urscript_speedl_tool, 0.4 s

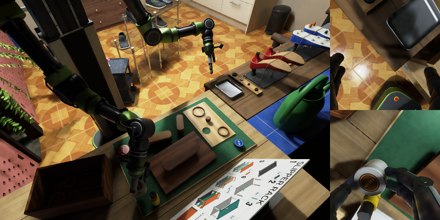R -146 700 236, -4 99 -17, 26 17 95, 43, tips 0 -53 145, 12 8 146, -12 6 145. L 249 712 957, 24 95 -20, -23 -15 -96, 126, tips 0 75 145, 12 -74 147, -12 -74 147. Base. Camera 780, -6 76 65, 100 8 0

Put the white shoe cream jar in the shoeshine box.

speedl(in_tool([0.096, -0.070, -0.169, 0.00, 0.05, 0.29]), a=5) # right
rq_move(199) # right
set_thumb([0.000, 0.000, 0.000]) # right
set_index([0.000, 0.000, 0.000]) # right
set_middle([0.000, 0.000, 0.000]) # right
speedl(in_tool([0.000, 0.000, 0.000, 0.00, 0.00, 0.00]), a=5) # left
rq_move(0) # left
set_thumb([0.000, 0.000, 0.000]) # left
set_index([0.000, 0.000, 0.000]) # left
set_middle([0.000, 0.000, 0.000]) # left
set_base([0.000, 0.000, 0.000])
